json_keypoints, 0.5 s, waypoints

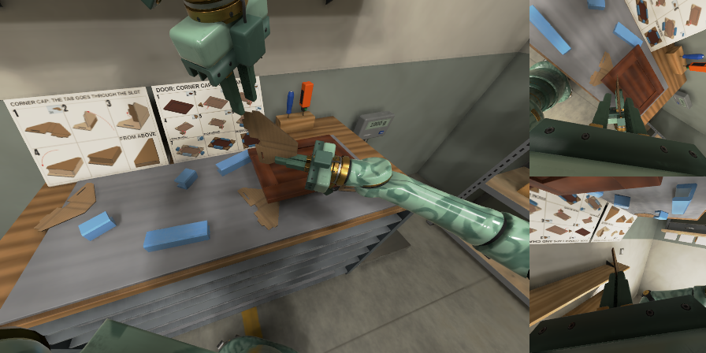R 497 49 218, 9 100 1, -93 9 -37, 2. L 440 112 378, 37 -3 -93, 84 -41 35, 24. Base. Head 12 45. Camera 158 17 495, 69 15 -71, 21 -98 0
{"right": {"points": [486.1, -70.2, 216.6, 507.4, 48.3, 222.2, 487.0, 50.3, 214.0]}, "left": {"points": [395.5, 116.0, 489.0, 458.6, 103.2, 385.4, 421.6, 121.0, 370.0]}, "base": [0.0, 0.0, 0.000], "head": [0.209, 0.787]}

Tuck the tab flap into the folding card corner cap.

{"right": {"points": [486.1, -70.1, 216.6, 506.6, 48.4, 221.8, 487.8, 50.3, 214.3]}, "left": {"points": [405.3, 116.3, 463.3, 458.8, 111.7, 355.5, 440.3, 113.5, 348.1]}, "head": [0.207, 0.787]}
